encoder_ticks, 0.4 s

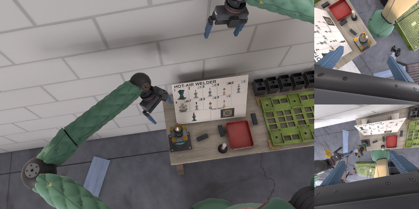R joints 125 48 -108 99 -57 85 -123, 763 -218 743, -2 24 -97, -15 -96 -23, 110. L joints 91 43 -94 110 114 -82 -83, 655 89 460, -36 -23 -90, -53 85 -1, 110. Torso joints 890. Camera 209 124 1621, 39 -2 -92, -32 -94 -11
3465,2589,825,3172,1403,3019,651,110,3088,2536,973,3305,3348,1114,1104,110,890

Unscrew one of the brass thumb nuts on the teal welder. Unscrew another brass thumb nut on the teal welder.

3420,2608,849,3218,1527,2854,813,110,3088,2536,973,3305,3348,1114,1103,110,890
